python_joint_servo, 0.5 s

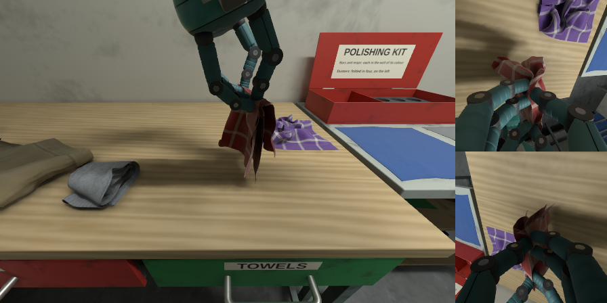R joints 107 29 -83 97 88 -101 -10, 431 -32 996, 20 -35 -91, -11 92 -38, 0, tips 0 -7 146, 12 7 145, -12 6 148. L joints 102 36 -84 70 -59 71 -37, 513 -23 994, -13 -38 -91, 9 -92 37, 0, tips 0 6 144, 12 -9 145, -12 -5 147. Torso joints 480. Base. Head 0 33. Camera 197 0 1055, 84 0 -54, 0 -100 0
right.servo_j([1.871, 0.512, -1.455, 1.700, 1.531, -1.761, -0.176])
right.gripper.move(0.000)
right.move_thumb(0.000, -0.007, 0.146)
right.move_index(0.012, 0.007, 0.145)
right.move_middle(-0.012, 0.006, 0.148)
left.servo_j([1.773, 0.632, -1.460, 1.230, -1.034, 1.241, -0.638])
left.gripper.move(0.000)
left.move_thumb(0.000, 0.006, 0.144)
left.move_index(0.012, -0.009, 0.145)
left.move_middle(-0.012, -0.005, 0.147)
torso.move(0.480)
base.move(0.000, 0.000, 0.000)
head.move(0.000, 0.576)

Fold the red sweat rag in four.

right.servo_j([1.960, 0.440, -1.575, 1.644, 1.581, -1.778, -0.180])
right.move_thumb(0.000, 0.016, 0.133)
right.move_index(0.012, -0.006, 0.139)
right.move_middle(-0.012, -0.014, 0.137)
left.servo_j([1.707, 0.689, -1.404, 1.288, -1.010, 1.147, -0.687])
left.move_thumb(0.000, -0.011, 0.134)
left.move_index(0.012, 0.004, 0.139)
left.move_middle(-0.012, 0.011, 0.138)
